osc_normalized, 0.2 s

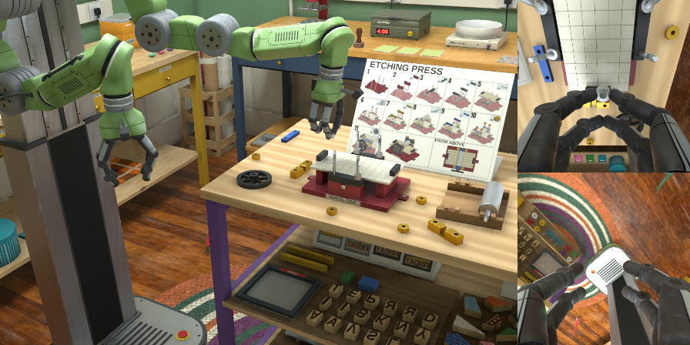R 343 -193 196, 0 0 -100, -65 -76 0, 48, tips 18 -32 146, 18 32 147, -18 32 146, -18 -32 147. L 568 305 156, -10 1 -99, -4 -100 -1, 12, tips 19 13 146, 18 -15 146, -18 -6 144, -18 6 143. Base. Camera 1160 -976 715, -48 76 -43, 86 52 -4

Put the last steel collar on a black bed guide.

[0.002, 0.000, -0.001, 0.000, 0.000, 0.000, 0.24, 0.000, 0.000, 0.000, 0.000, 0.000, 0.000, 0.000, 0.000, 0.000, 0.000, 0.000, 0.000, 0.147, -0.220, 0.054, -0.001, 0.001, -0.214, 0.99, 0.000, 0.000, 0.000, 0.000, 0.000, 0.000, 0.000, 0.000, 0.000, 0.000, 0.000, 0.000, 0.000, 0.000, 0.000]
